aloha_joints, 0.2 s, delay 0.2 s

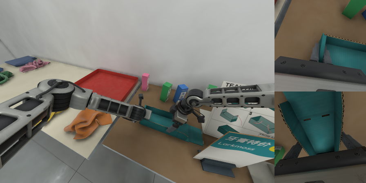R joints 96 51 -125 109 -93 46 -12, 416 -187 854, 10 24 -97, -93 36 0, 110. L joints 79 9 -117 90 -151 52 -88, 504 -48 827, 62 -25 -75, -38 -93 0, 9. Torso joints 435. Base. Head 0 40. Camera 124 0 1318, 77 0 -64, 0 -100 0
[1.382, 0.165, -2.046, 1.569, -2.640, 0.911, -1.536, 0.08, 1.675, 0.886, -2.174, 1.908, -1.630, 0.797, -0.205, 1.00, 0.435, 0.000, 0.000, 0.000, 0.000, 0.699]

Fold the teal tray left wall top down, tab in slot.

[1.401, 0.225, -2.072, 1.488, -2.614, 0.752, -1.623, 0.00, 1.651, 0.839, -2.163, 1.830, -1.609, 0.805, -0.187, 1.00, 0.435, 0.000, 0.000, 0.000, 0.001, 0.699]
